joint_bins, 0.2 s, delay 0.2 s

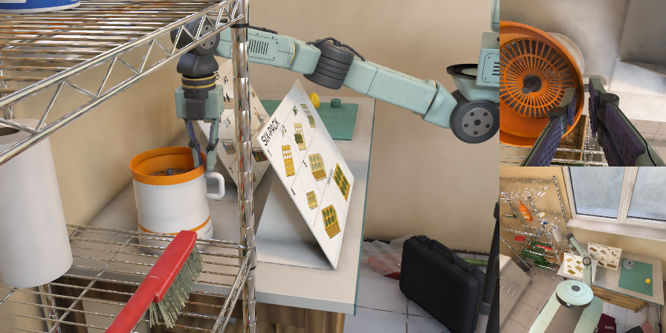R joints -17 111 -86 47 103 -107 -39, 708 429 189, 0 0 -100, -97 -26 0, 15. Torso joints 617. Base. Camera 234 1288 602, 37 -84 -40, -92 -39 -3

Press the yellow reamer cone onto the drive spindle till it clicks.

127 129 128 125 128 126 127 36 128 128 128 128
